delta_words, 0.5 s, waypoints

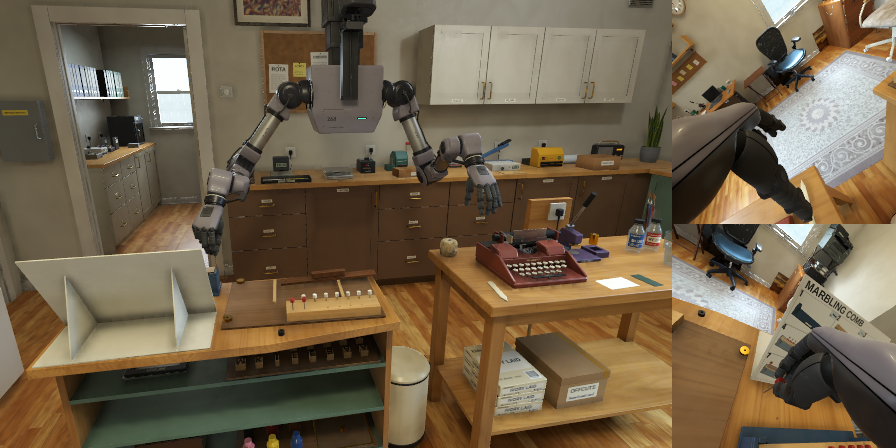R -376 447 1159, 0 100 0, -17 0 -99, 3, tips 15 38 124, 21 58 125, 5 54 125, -12 43 56, -28 40 51. L 466 353 1305, 0 100 0, -19 0 98, 96, tips 15 12 123, 26 -105 124, 5 -106 125, -16 -106 122, -40 -102 103. Base. Camera 1478, 0 30 95, 100 1 0

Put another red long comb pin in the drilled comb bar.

R left 149 away 47 cw 19 close 3t501512496i499493497m500495498r500500500l500500500 L right 0 tipaway 0 B500500500
